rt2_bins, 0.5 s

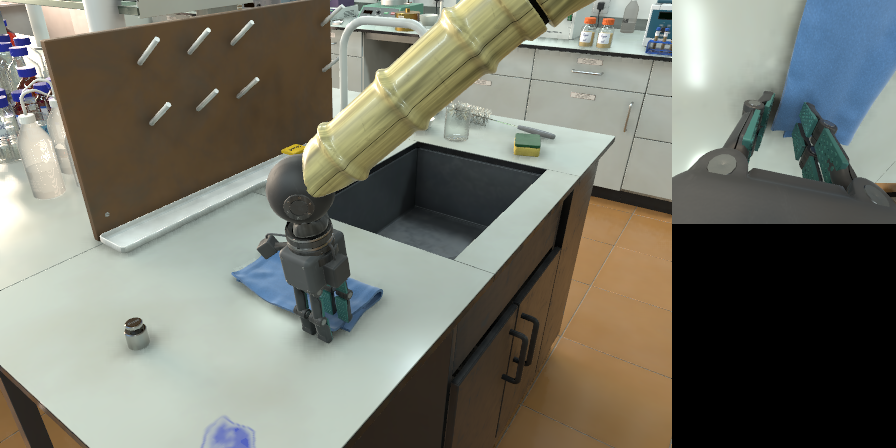R 839 -360 823, -12 -12 -98, -71 -68 18, 36. Camera 898 276 1328, -11 -87 -48, -99 13 -2

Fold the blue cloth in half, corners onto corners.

0 125 126 129 128 128 128 208
